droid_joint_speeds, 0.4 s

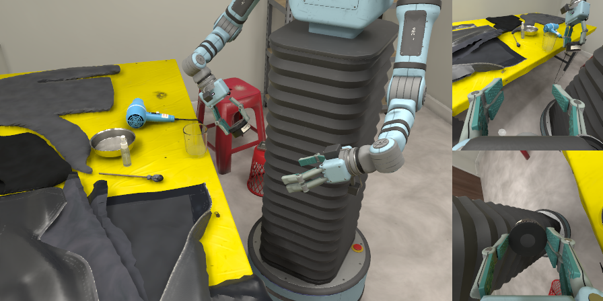R joints -19 38 103 76 -82 159, 207 -227 97, -6 64 -77, 37 -70 -61, 66. L joints 22 9 63 68 -89 -93, 414 77 136, 3 -87 -50, -100 -6 5, 90. Torso joints 441. Camera 1240 391 758, -71 -45 -54, -53 85 -1

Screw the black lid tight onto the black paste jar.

[-0.06, 0.22, 0.10, -0.50, 0.06, 0.13, 0.63, 0.26, 0.09, 0.06, -0.53, 0.11, 0.19, 0.25, 0.000]
